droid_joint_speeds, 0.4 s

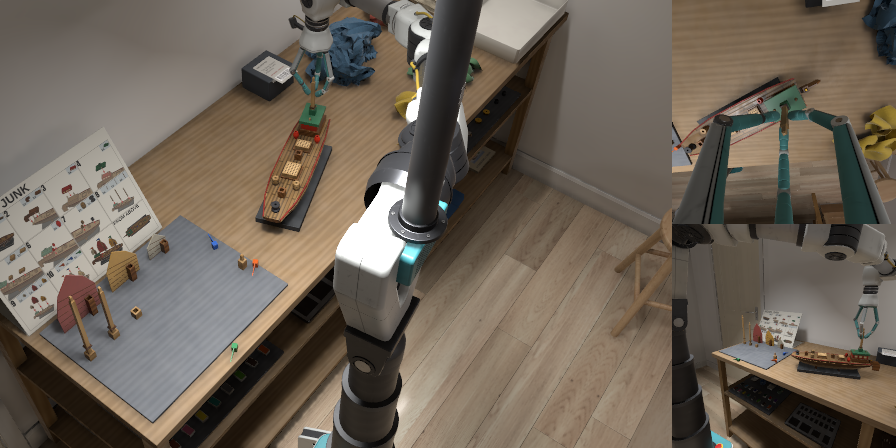R joints 68 71 -74 47 -91 81 -70, 505 -678 214, 1 1 -100, -71 -70 -2, 15, tips 0 -14 199, 12 7 199, -12 7 200. Torso joints 522. Base. Camera -232 734 1524, 27 -59 -76, -89 -46 5

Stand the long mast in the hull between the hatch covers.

[0.03, 0.01, 0.01, 0.02, -0.01, 0.04, 0.01, 0.91, 0.000, -0.003, 0.000, 0.000, 0.000, 0.000, 0.000, 0.000, 0.000, 0.000, 0.000, 0.000, 0.000]
